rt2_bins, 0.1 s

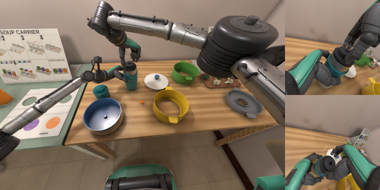R 613 18 180, 0 -2 -100, 76 -65 1, 62, tips 15 8 124, 24 85 125, 6 86 125, -10 40 66, -21 39 60. L 612 24 89, -9 -88 -46, -100 10 0, 72, tips 16 -3 124, 24 -90 126, 7 -90 125, -10 -43 56, -22 -42 51. Base. Head -5 39. Camera 169 -7 448, 64 -6 -77, -8 -100 2

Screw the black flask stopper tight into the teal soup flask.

0 128 128 129 128 129 170 89 128 128 128 128 128 128 128 128 128 128 128 128 128 128 128 128 128 128 128 128 128 102 128 128 128 128 128 128 128 128 128 128 128 128 128 128 128 128 128 128 128 128
